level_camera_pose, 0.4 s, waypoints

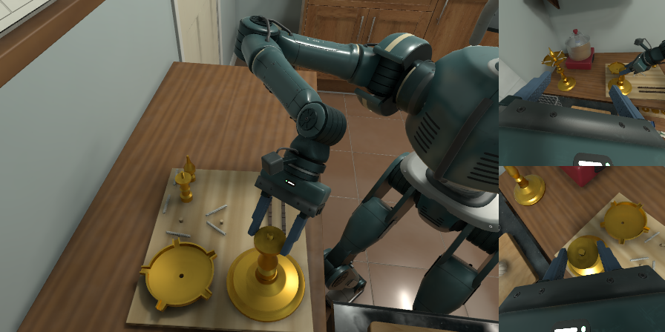R 42 492 322, -36 79 -49, -81 -1 59, 55. L 335 248 147, -91 37 -16, -2 37 93, 110. Base. Camera 667, 1 70 71, 100 -1 0
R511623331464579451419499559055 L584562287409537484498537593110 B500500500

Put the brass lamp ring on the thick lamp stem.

R511623331464579451419499559068
